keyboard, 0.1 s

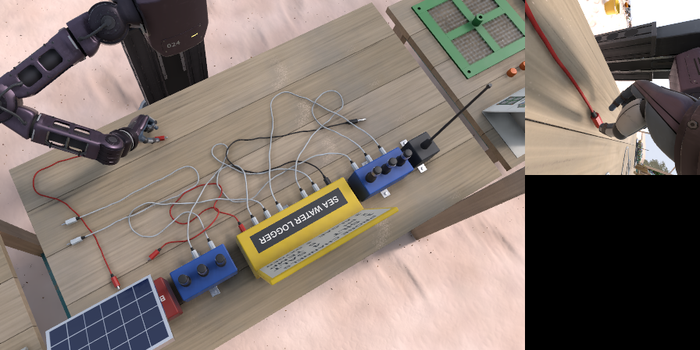R -247 1200 519, 61 79 10, -16 0 99, 16, tips 13 19 105, 13 58 105, 6 36 55, -8 35 49, -18 34 44. Base. Camera 1231, 5 95 31, 100 -6 0

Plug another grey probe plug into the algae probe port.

> a8 r7 s5 k1 e5 middle 0 0 3 little 0 0 -1
